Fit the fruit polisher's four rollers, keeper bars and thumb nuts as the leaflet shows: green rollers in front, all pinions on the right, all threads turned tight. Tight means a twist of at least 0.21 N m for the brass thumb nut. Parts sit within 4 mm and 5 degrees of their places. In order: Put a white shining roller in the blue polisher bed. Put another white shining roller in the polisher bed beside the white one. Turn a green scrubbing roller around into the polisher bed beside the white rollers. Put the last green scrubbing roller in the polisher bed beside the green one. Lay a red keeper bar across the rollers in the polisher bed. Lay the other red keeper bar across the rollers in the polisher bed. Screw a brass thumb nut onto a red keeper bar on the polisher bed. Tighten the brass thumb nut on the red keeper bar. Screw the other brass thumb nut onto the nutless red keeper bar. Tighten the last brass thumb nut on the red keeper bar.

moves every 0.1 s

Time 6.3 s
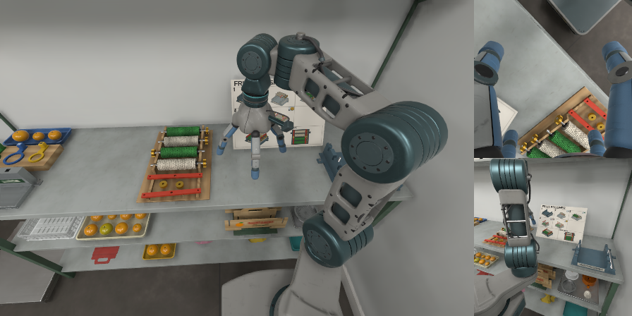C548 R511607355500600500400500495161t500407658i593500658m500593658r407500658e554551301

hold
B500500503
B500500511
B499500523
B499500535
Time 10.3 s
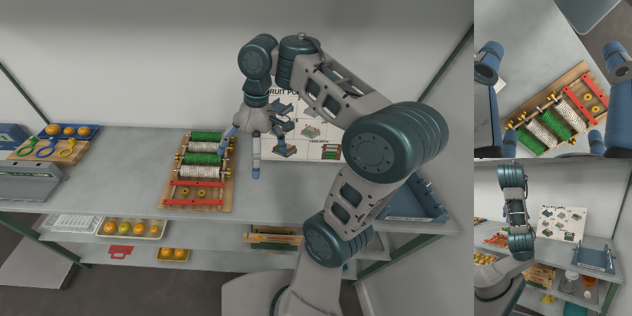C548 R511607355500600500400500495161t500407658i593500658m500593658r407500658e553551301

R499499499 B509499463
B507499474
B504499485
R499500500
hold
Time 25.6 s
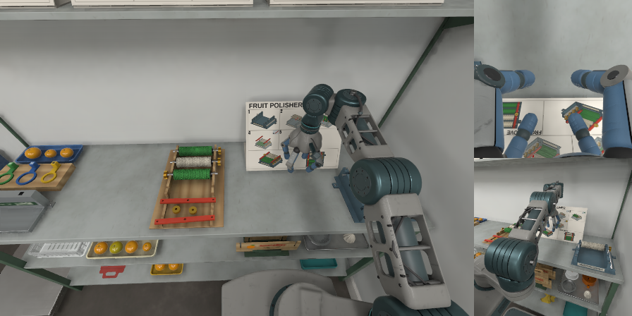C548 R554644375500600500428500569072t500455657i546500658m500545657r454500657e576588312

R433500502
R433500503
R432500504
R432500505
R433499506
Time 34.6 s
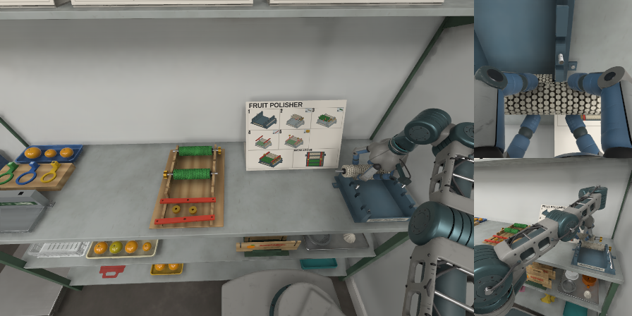C548 R621644366499596530428479566060t500460656i540500657m500539656r461500656e605601289

R547509498508500500500
R533510498505500500500
R517511500
R507509501
R501505501
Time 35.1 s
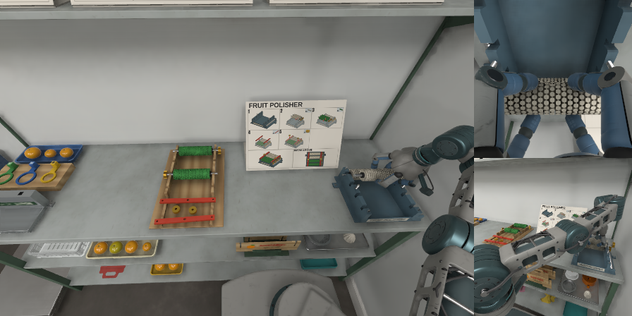C548 R636650365499593537428474564060t500460656i540500657m500539656r461500656e613608285

R499501500501501499500
hold
hold
R500503500
R500507500
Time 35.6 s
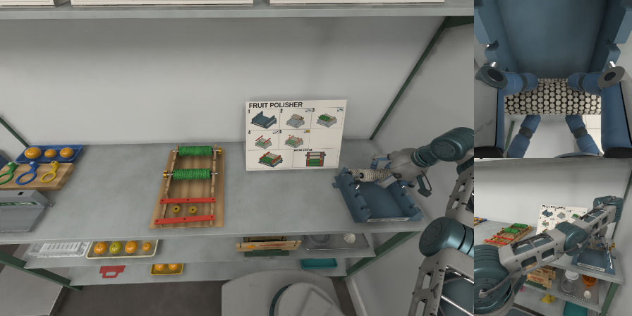C548 R636651365500593537428474564060t500460656i540500657m500539656r461500656e613610285

R500506500
hold
hold
hold
R500498501
R500496505500499500500
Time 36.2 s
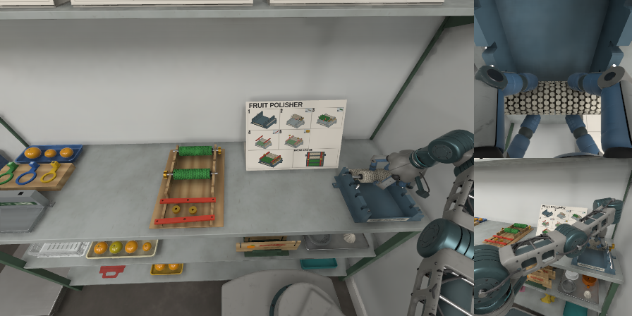C548 R636652365500593537428474564060t500460656i540500657m500539656r461500656e613611285

R501493509
R502490513500499500500
R502489516500499500500t500522492i463499482m501464483r536499483
R502488516i463499482m501464483r536499483
R502490514i463499482m501464483r536499483
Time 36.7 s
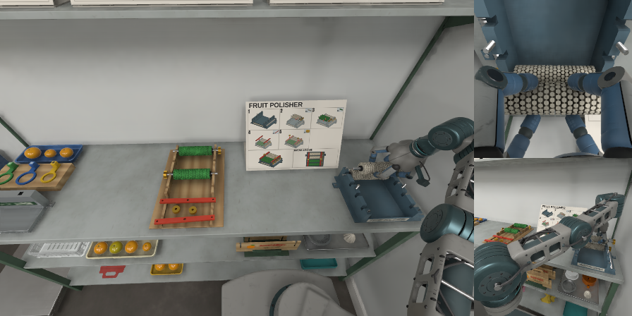C548 R637647373498593537427474563060t500460656i540500657m500539656r461500656e615606290

R502491512i463499482m501464483r536499483
R501492510i463499482m501464483r536499483
R501494507i463499482m501464483r536499483
R501495505i463499482m501464483r536499483
R502496503i463499482m501464483r536499483e474449483
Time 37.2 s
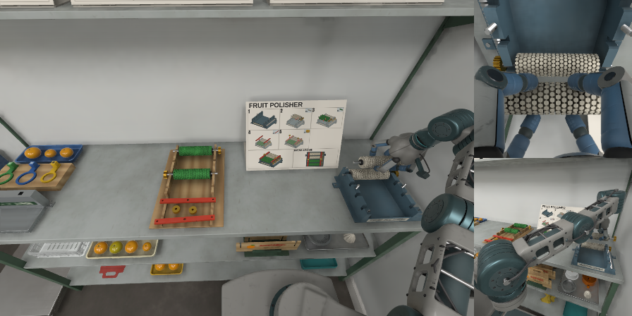C548 R638645378498593537427473563060t500460656i540500657m500539656r461500656e615603295

R501497502i463499482m501464483r536498483e465406479
R502499494500501497500i463498482m501464483r536498483e473414487
R504502490500502496500i463498482m501464483r536498483e481436492
R503504488i463498482m501464482r536498483e487457495
R499503489i463498482m501464482r536498483e492472499
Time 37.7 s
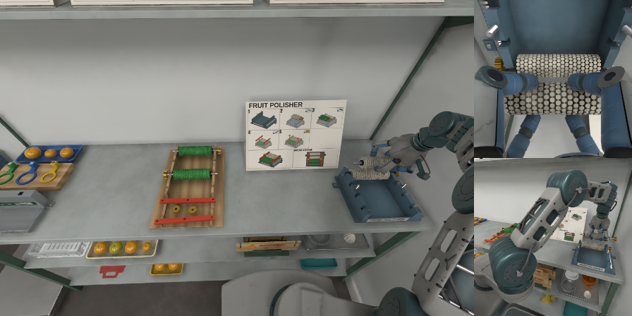C548 R639645376499592538428473564060t500460656i540500657m500539656r461500656e606571290

R498504489499501499500i463498482m501464483r536498483e492477499
R497506487i463498482m501464483r536498483e492480499
R497506485500501500500i463498482m501464483r536498483e493484496
R496507484i463498482m501464483r536498483e493487495
R497506485i463498482m501464483r536498483e494490495
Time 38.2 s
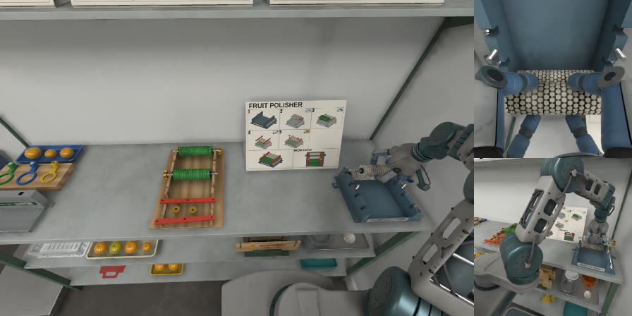C548 R637649369500592538428473564060t500460656i540500657m500539656r461500656e602562288

R497505488i463498482m501464483r536498483e495493496
R498503490i463498482m501464483r536498483e497495497
R498502493i463498482m501464483r536498483e498497499
Ri463498482m501464483r536498483
R499499500499499500500i463498482m501464483r536498483
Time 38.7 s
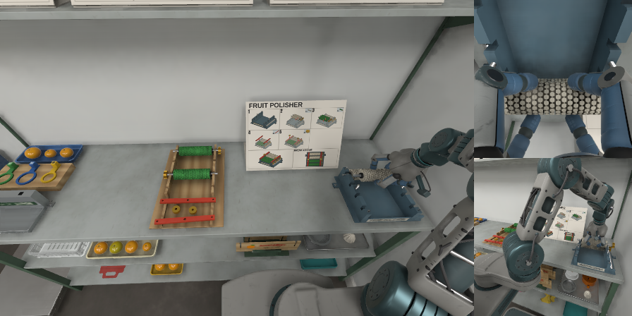C548 R636651365500593538428474564060t500460656i540500657m500539656r461500656e600559287

Ri463498482m501464483r536498483
R500499499500500500500i463498482m501464483r536498483
Ri463498482m501464483r536498483
R500503500i463498482m501464483r536498483
R500507500i463498482m501464483r536498483
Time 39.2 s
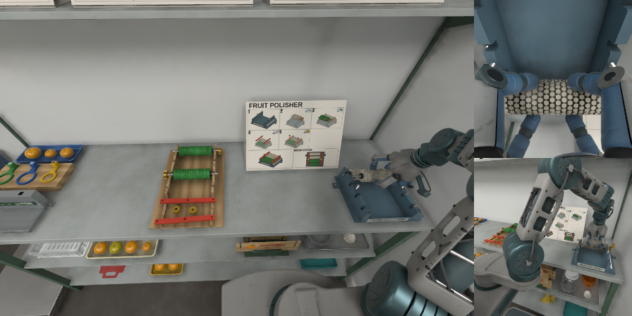C548 R636652365499593537428474564060t500460656i540500657m500539656r461500656e601560287

R500514500i463498482m501464483r536498483
R500519499i463498482m501464483r536498483
R500520499i463498482m501464483r536498483
R500518499i463498482m501464483r536498483
R500515500i463498482m501464483r536498483
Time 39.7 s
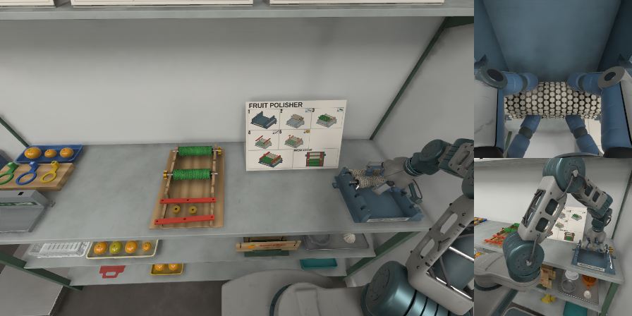C548 R636661365499593537428474564060t500460656i540500657m500539656r461500656e603562290

R500513500i463498482m501464483r536498483
R500510500i463498482m501464483r536498483
R500506500i463498482m501464483r536498483
R500503500i463498482m502464483r536498483
Ri463498482m502464483r536498483
Ri463498482m502464483r536498483
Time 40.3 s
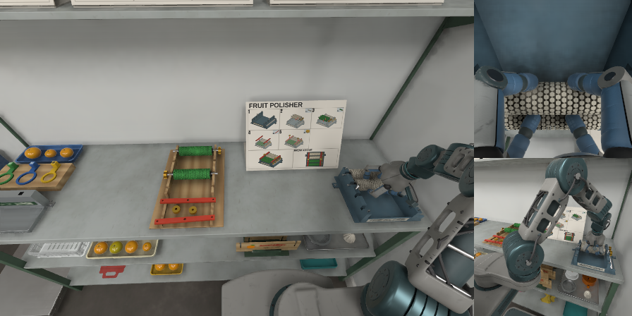C548 R637665365499593537428473564060t500460656i540500657m500539656r461500656e604563292

Ri463498482m502464483r536498483
R500501500t500519493i468498486m501469486r531498486
Rt500508498i486499496m501486496r514499496
Rt500499500i501500500m500501500r499500500
Rt500497500i503500500m500503500r497500500
Rm500503500
Rr498500500
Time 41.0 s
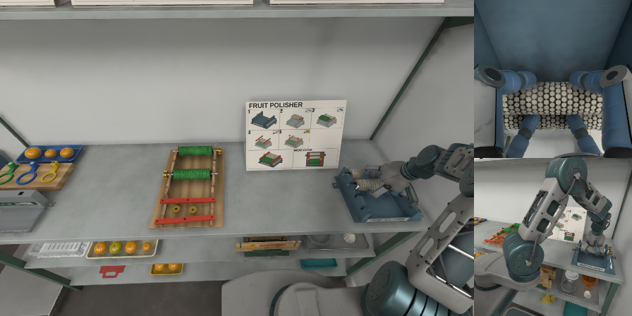C548 R637665365499593538428473564065t500457656i543500657m500541656r459500656e604563292

hold
hold
R500498499m500503501
R500494497r497500501
R499486495
R496479494499501500500i501500500m500502500r498500500
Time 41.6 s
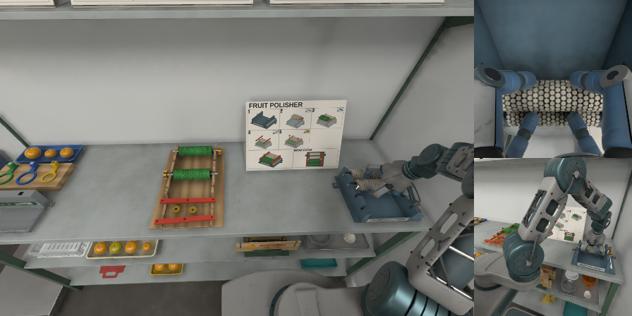C548 R636662364500593538428474564067t500457656i543500657m500543657r457500657e603562290

R488474495498505502500t500498501i502500500r498500500
R477472498496510504500m500502500
R463473501493517506500t500498501
R449476504489523507500i501500501r499500501
R440481506485528507500t500499501i501500501
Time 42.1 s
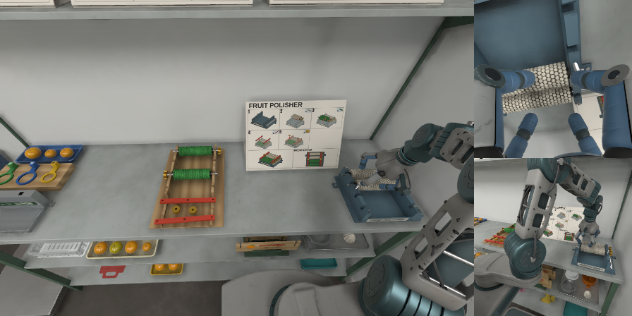C548 R622649363500596528448476582071t500455657i545500657m500545657r455500657e592555287

R435486506483530507500
R433491506484532506500e477498520
R432495506486533504500
R432498506490533502500
R431500506493532502500
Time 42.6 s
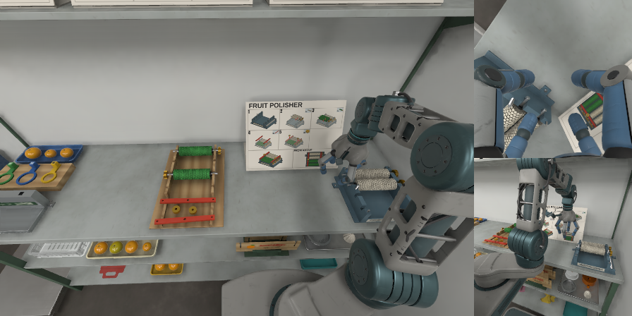C548 R587644365501600504505496600072t500454658i546500658m500545657r454500658e578553296

R432500505497532501500
R433500504499533501500
R432500504499533501500
R432500504499533501500
R433500505500533501500
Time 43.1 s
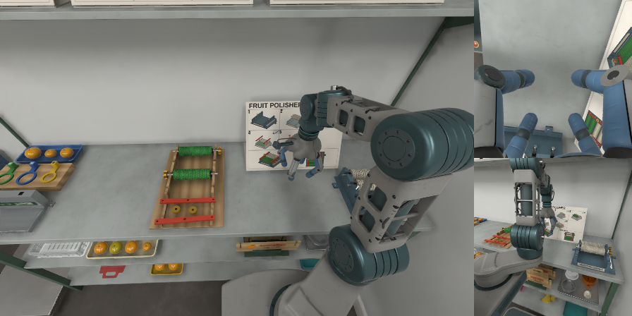C548 R551644368501600500561499579072t500454658i546500658m500545657r454500658e565552302

R433500505501533501500
R433500504500533501500e474503518
R433500504500533501500
R434500504500533501500
R433501505500533501500
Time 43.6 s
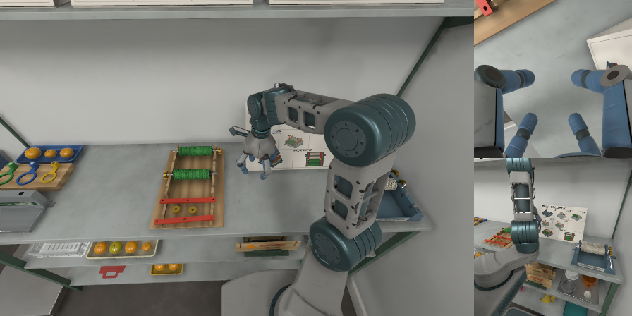C548 R515644370501600500595499530072t500454658i546500658m500545657r454500658e549554312

R433501504500533501500
R434501504501533501500
R433502504501533501500
R433505505501533500500
R435509505500532500500e454516518
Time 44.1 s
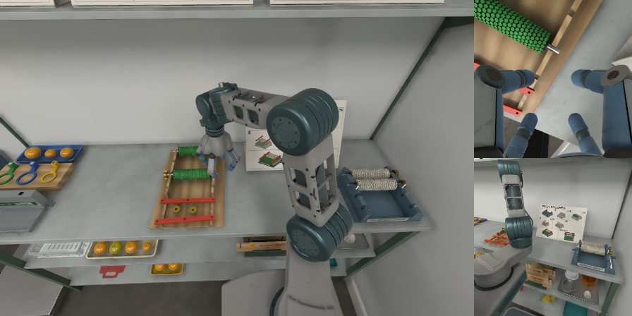C548 R480645373501600500595499470072t500454658i546500658m500545657r454500658e526558322

R439511504500530501500e456517516
R456510503501522501500e463508507
R473508503501514501500e468498499
R482506501501509501500e468492492
R483506500501508500500e466494488
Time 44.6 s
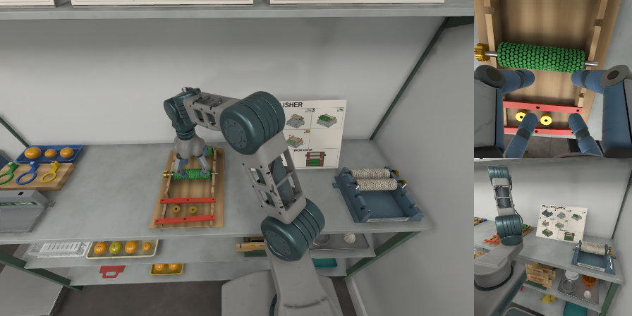C548 R458650375500600500578500437072t500454658i546500658m500545657r454500658e505561325

R484506500501507500500e470498490
R489507500500506500500e477501493
R496505501e487501495
R499502500501501500500e495500497
R500500500
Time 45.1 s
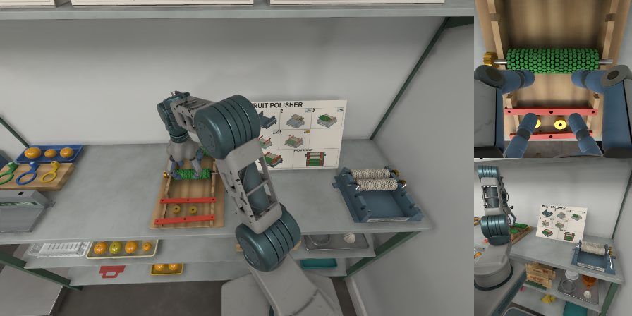C548 R453653375500600500572500431072t500454658i546500658m500545657r454500658e495561322

hold
Rt500498500i502500500m500502501r498500500
R500502503t500496500i504500500m500504501r496500500
R500505508
R499510515m500503500
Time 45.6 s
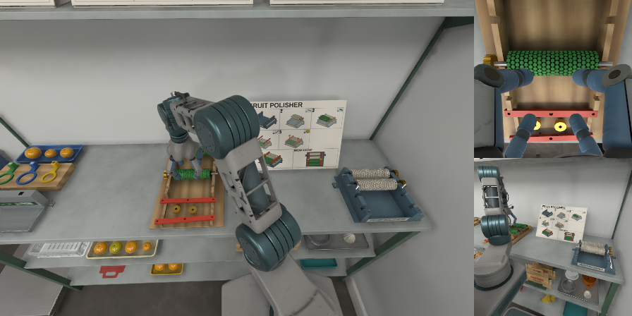C548 R453654376500600501572500431078t500451658i549500658m500548658r452500658e495562324

R499516520i501500500
R500520518499500500500
R500522513
R500522508
R500520503501500500500
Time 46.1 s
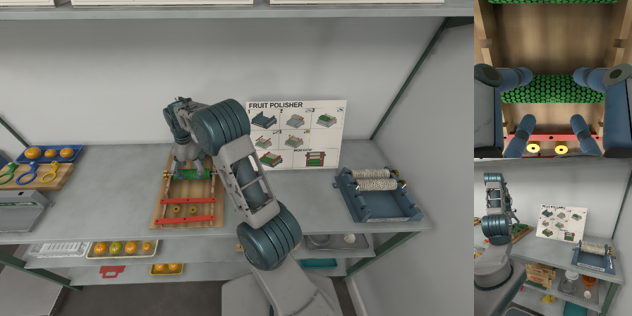C548 R453664384500600499572499431080t500450658i549500658m500550658r451500658e491568332

R500515500
R500509499
R500504500
hold
hold
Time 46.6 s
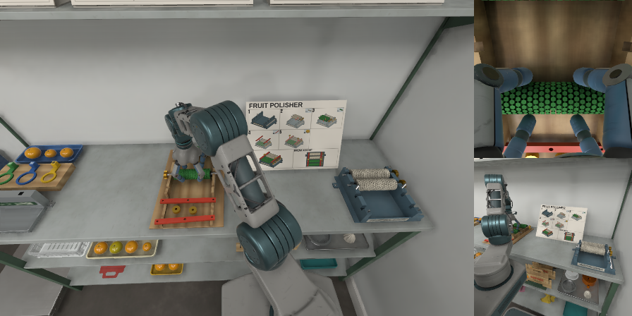C548 R453669384500600500572500431080t500450658i549500658m500550658r451500658e490570333

Rt500503500i497500500m500497500r503500500
Rt500513500i488500500m500488500r512500500
Ri488500500m500488500r512500500
Rt500508500i492500500m500492500r508500500
Rt500508497i487500496m500487496r514500496
Rt500518492i473500489m500472489r529500488
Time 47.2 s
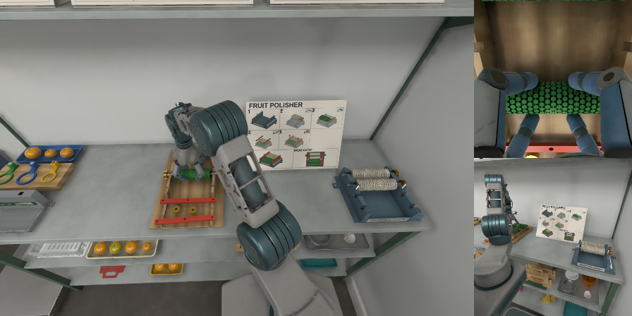C548 R453669384500600500572500431062t500460658i540500658m500541658r459500658e490570333

Rt500524489i464500483m500464483r537500482
Rm500464484r537500483
Rt500524490i464500482m500463482r538500481
Ri463500482m500462482r539500481
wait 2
R500498499
R500495499
R501486499
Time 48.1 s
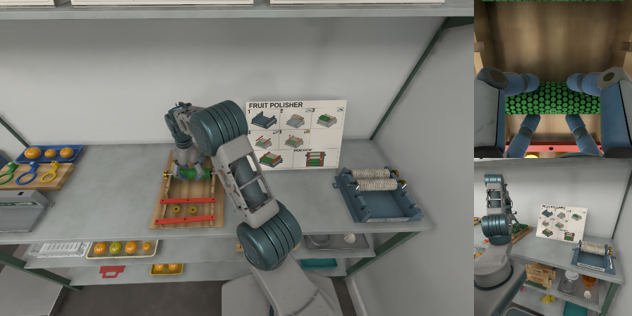C548 R453668384500600500572500431059t500462656i538500657m500539657r460500657e490569332

R501476499
R507468498500497500500
R516464498500492500500
R531465496500486500500
R545470492500479500500
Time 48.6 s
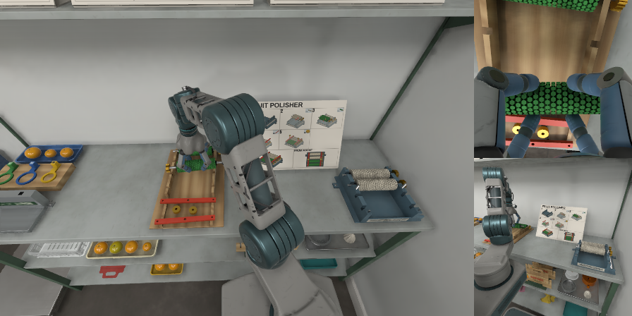C548 R462651382500600501582500443059t500462656i538500657m500539657r460500657e498562327

R556476490500473500500
R563482489499469500500
R568488489499467499500
R570493489500466499500e548489481
R570496488500466499500
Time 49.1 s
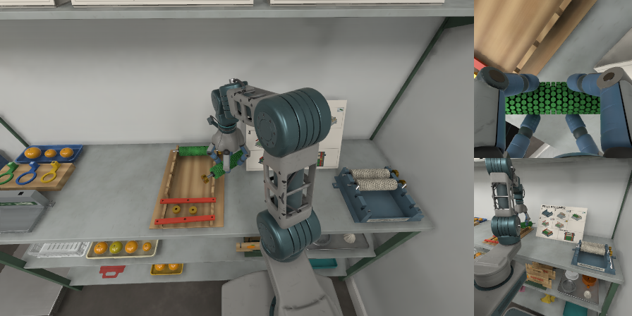C548 R496644376500600501600500498059t500462656i538500657m500539657r460500657e522553316

R570498488499467499500
R569499489499467500500
R569499489499466500500
R570499488499466499500
R570499488500466499500
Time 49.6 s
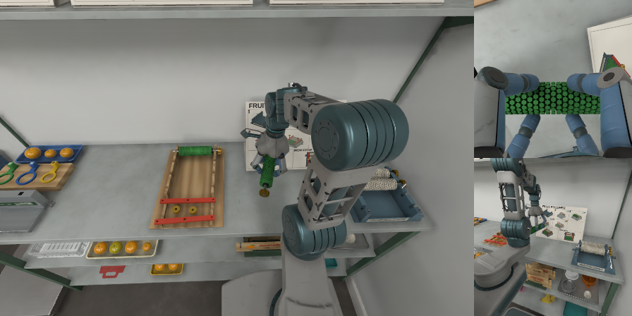C548 R533644370500600501582500557059t500462656i538500657m500539657r460500657e543551305

R569499489500466499500
R570499488499466499500
R570499488499467499500t500523491m499462481
R569499488500467499500m499462481
R569499488502466499500m499462481
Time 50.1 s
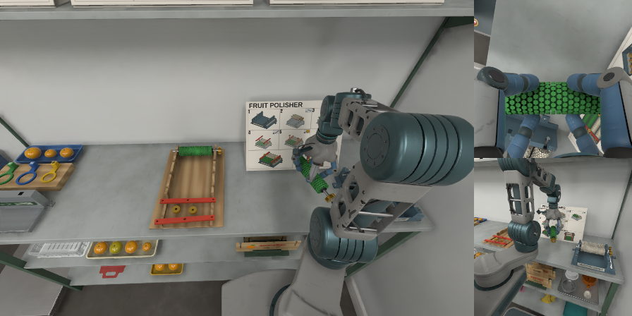C548 R570644363500600501533499594059t500462656i538500657m500539657r460500657e559551297

R569499488505466498500m499462481
R569499488508466497500m499462481
R569499488511466496500m499462481e530500478
R569499487514467495500m499462481
R570499486515467494500m499462481r539500480
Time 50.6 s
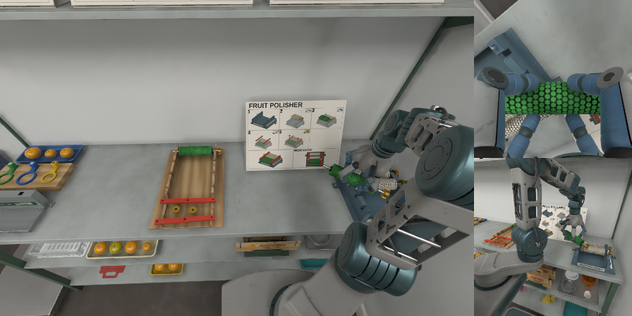C548 R607644357499598520471481594059t500462656i538500657m500539657r460500657e574551287

R568500487515468492500m498462481
R564503488513470491500m498462481
R554506490510475491500m498462481
R541510493507482493500m498462481
R524511497504489495500m498462481
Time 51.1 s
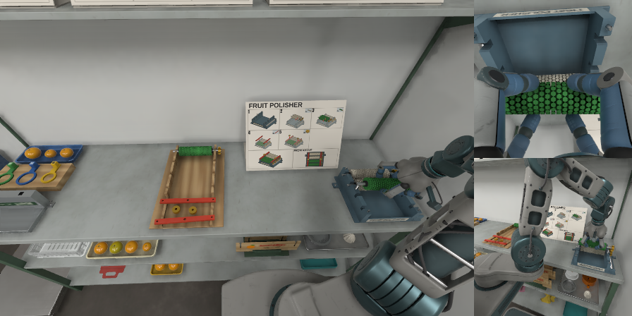C548 R635648352499593537430473566059t500462656i538500657m500539657r461500657e591553283

R511510499501495497500m498462481
R503506500m498462481
Rm498462481
Rm498462481
Rm498462481
Rm498462481
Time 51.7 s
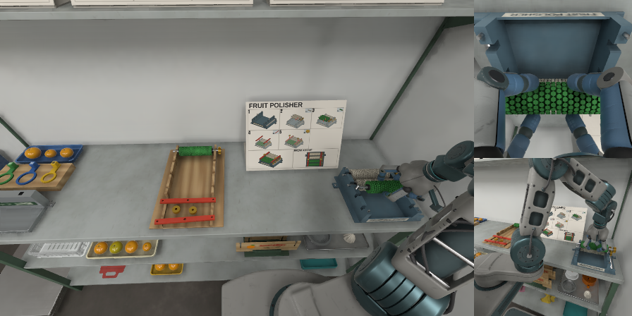C548 R637650352499593537428474564059t500462656i538500657m500539657r461500657e594554284

R500502500m498462481
R500507500m498462481
R500513500m498462481
R500518500m498462481
R499520500m498462481
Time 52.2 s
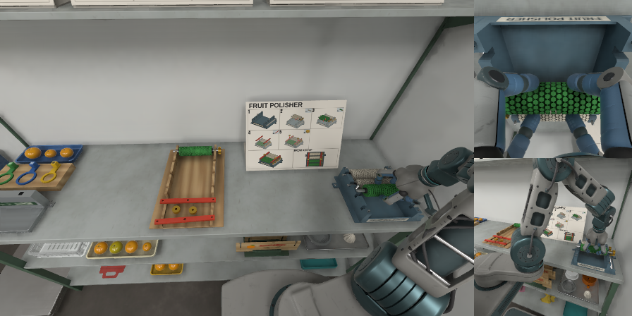C548 R637657352499593537428474564059t500462656i538500657m500539657r461500657e596555286

R499519500m498462481
R500516500m498462481
R500513500t500522492m498462481
R500510500m498462481
R500507501m498462481
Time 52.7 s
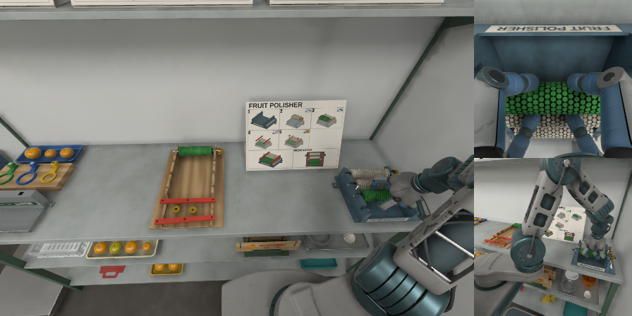C548 R637665352499593537428474564059t500462656i538500657m500539657r461500657e600557289

R500503500m498462481
R500500500501500499500m498462481
Rm498462481
Rm498462481
R500501501500500500500t500520493i467500485m498465484r536500483
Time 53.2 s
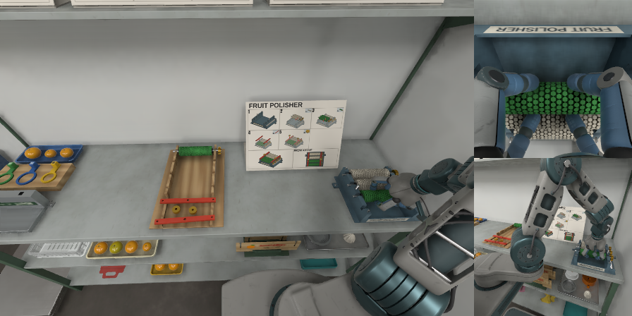C548 R637665352499593538428473564059t500462656i538500657m500539657r461500657e600557289

Rt500509498i484500495m499484495r517500495
Rt500499500i501500500m500501500r499500500
Rt500497500i503500500m500503500r497500500
Rt500496500i504500500m500504500r496500500
hold
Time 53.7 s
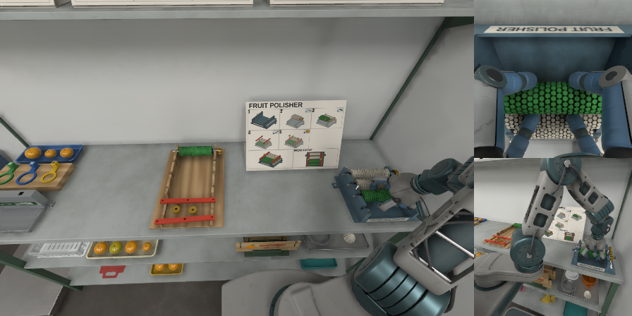C548 R637665352499592538428473564065t500458657i542500657m500542656r459500657e601557289

hold
Rr496500501
Rm500504501
Rr495500501
Rm500505501
Rr494500501
Rm500506501
Rr493500501
R499501501m500506501
R499499500m500506501
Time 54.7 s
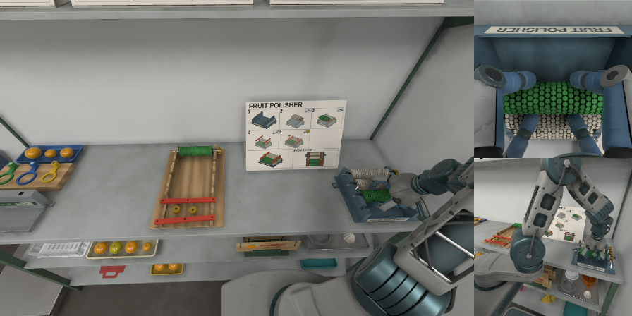C548 R637665352499592538428473564068t500457657i543500657m500544657r456500657e600557289

R499495499r494500501
R499488497
R498480494499500500500i501500500m500499500r499500500
R490474495498500500500t500498501r502500500
R479472498496500500500i502500501
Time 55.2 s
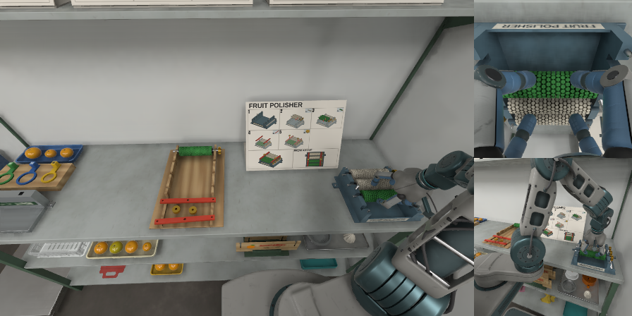C548 R634656350500593537428474564072t500456657i544500657m500547657r452500658e595554285

R463473504492500500500
R449476510488500500500t500499500
R439481513485500500500t500499500i501500500
R433486514483500500500
R430491515483500500500
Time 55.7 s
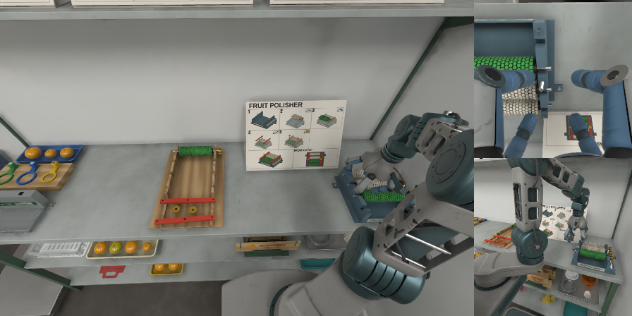C548 R605645355500599514428490569073t500454657i546500658m500546657r453500658e577551286

R429495515485500500500e481500521
R429499515490500500500
R430500514494499500500
R430500514
R430500514498500501500
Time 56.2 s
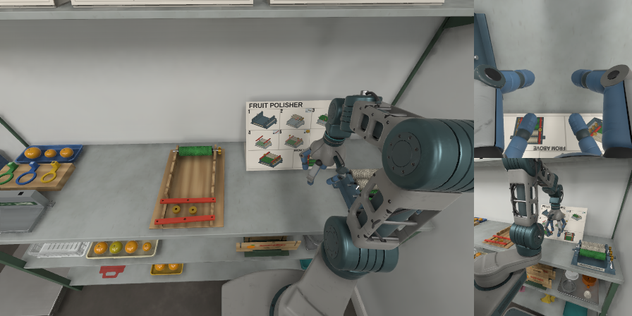C548 R568644362501600501428500569073t500454657i546500658m500546657r453500658e567551294

R431500514499500501500
R431500515
R431500516
R432500516
R432500517
